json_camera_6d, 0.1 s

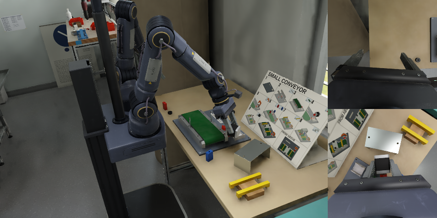R 295 80 1143, 42 88 22, -56 44 -70, 42. L -18 -224 1714, 55 68 49, 23 44 -87, 110. Base. Camera 789, -11 -87 -47
{"right": {"position": [0.295, 0.080, 1.143], "rotation": [0.712, -0.170, -0.681, -0.561, 0.445, -0.698], "gripper": 0.042}, "left": {"position": [-0.018, -0.224, 1.714], "rotation": [0.803, -0.590, -0.083, 0.232, 0.438, -0.869], "gripper": 0.110}, "base": [0.000, 0.000, 0.000]}

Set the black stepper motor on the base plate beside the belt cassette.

{"right": {"position": [0.305, 0.073, 1.165], "rotation": [0.791, -0.232, -0.566, -0.418, 0.470, -0.777], "gripper": 0.032}, "left": {"position": [-0.018, -0.224, 1.714], "rotation": [0.802, -0.591, -0.083, 0.232, 0.437, -0.869], "gripper": 0.110}, "base": [0.000, 0.000, 0.000]}
